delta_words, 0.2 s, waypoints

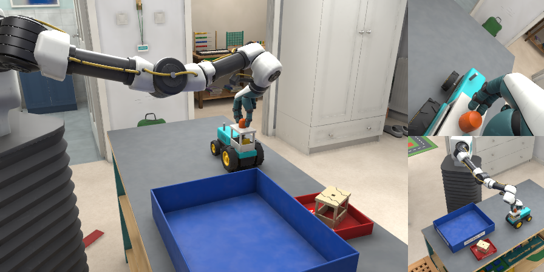R 128 384 1109, 0 100 0, -41 0 91, 33, tips 15 22 124, 23 71 126, 7 71 125, -10 40 66, -21 39 60. Base. Camera 561, -1 37 93, 100 2 0

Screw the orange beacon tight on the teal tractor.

R left 1 near 1 tipaway 0 open 1t500500500i500500500m500500500r500500500l501500500 B500500500
